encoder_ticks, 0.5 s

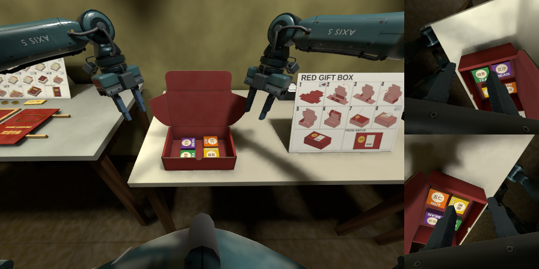R joints 117 32 -114 80 -55 86 -87, 505 -165 201, -12 14 -98, -78 -62 1, 45. L joints 111 42 -101 84 -65 93 -79, 495 205 207, -10 -15 -98, 86 -52 -1, 45. Torso joints 323. Base. Head 0 42. Camera 113 0 458, 74 0 -67, 0 -100 0
3385,2416,751,2957,1417,3029,1057,45,3310,2523,899,3007,1313,3107,1152,45,323,0,0,2048,2049,2525

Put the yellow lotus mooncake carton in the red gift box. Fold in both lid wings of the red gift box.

3379,2384,744,2831,1442,3045,1186,41,3314,2475,895,2907,1328,3097,1334,41,323,0,0,2048,2049,2525
